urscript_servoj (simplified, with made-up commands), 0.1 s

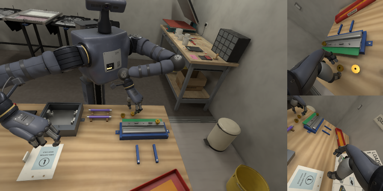R joints 121 115 -99 118 108 -82 -32, 326 -463 200, 0 0 -100, 80 60 1, 62, tips 15 8 125, 24 86 125, 6 86 125, -10 40 66, -22 39 60. L joints 90 5 -112 135 48 -102 135, 320 -7 50, 1 0 -100, -100 -5 -1, 35, tips 15 -22 124, 24 -72 125, 6 -72 125, -10 -41 66, -21 -39 60. Torso joints 697. Base. Camera 733 -495 670, -46 64 -61, 74 66 13
right: servoj([2.1179, 2.0130, -1.7230, 2.0518, 1.8777, -1.4308, -0.5506])
right: rq_move(89)
right: set_thumb([0.015, 0.008, 0.125])
right: set_index([0.024, 0.086, 0.125])
right: set_middle([0.006, 0.086, 0.125])
right: set_ring([-0.010, 0.040, 0.066])
right: set_little([-0.022, 0.039, 0.060])
left: servoj([1.5642, 0.0947, -1.9481, 2.3644, 0.8358, -1.7850, 2.3644])
left: rq_move(162)
left: set_thumb([0.015, -0.022, 0.124])
left: set_index([0.024, -0.072, 0.125])
left: set_middle([0.006, -0.072, 0.125])
left: set_ring([-0.010, -0.041, 0.066])
left: set_little([-0.021, -0.039, 0.060])
set_torso([0.697])
set_base([0.000, 0.000, 0.0000])

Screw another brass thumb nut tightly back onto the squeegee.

right: servoj([2.1178, 2.0124, -1.7241, 2.0501, 1.8780, -1.4304, -0.5518])
right: rq_move(88)
right: set_ring([-0.010, 0.040, 0.065])
right: set_little([-0.021, 0.039, 0.060])
left: servoj([1.5376, 0.0840, -1.9485, 2.3343, 0.8466, -1.8039, 2.3951])
left: rq_move(161)
left: set_thumb([0.015, -0.021, 0.124])
left: set_index([0.024, -0.071, 0.125])
set_base([0.000, 0.000, 0.0001])
